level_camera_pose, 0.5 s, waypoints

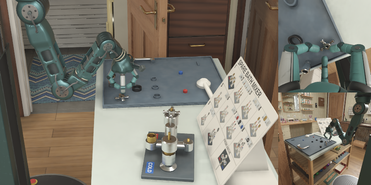R -74 905 1663, 0 100 0, -84 0 -54, 31, tips 0 -24 136, 20 12 136, -20 12 136. Base. Camera 956, 0 48 88, 100 1 0
R481726666500600500416500446031t500500500i500500500m500500500 B500500500

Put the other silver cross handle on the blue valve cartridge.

R480733664500600500414500450030m501500500
